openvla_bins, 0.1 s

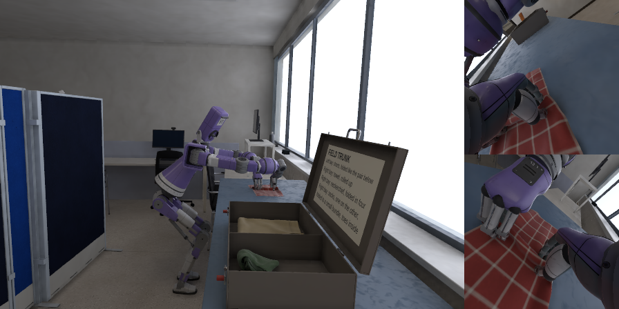R 306 255 2281, -3 99 13, -16 -14 98, 14, tips 16 34 124, 21 62 125, 4 63 125, -13 60 122. L 177 251 2287, -2 99 10, -15 -10 98, 7, tips 16 -40 122, 21 -61 124, 4 -65 124, -12 -62 122. Base. Camera 543, 3 -99 -12

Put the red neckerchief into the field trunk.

128 128 127 128 128 128 0 129 131 127 128 127 127 128 127 128 128 127 128 128 128 128 128 128 128 0 128 127 128 128 129 127 128 128 128 128 129 128 128 128 128
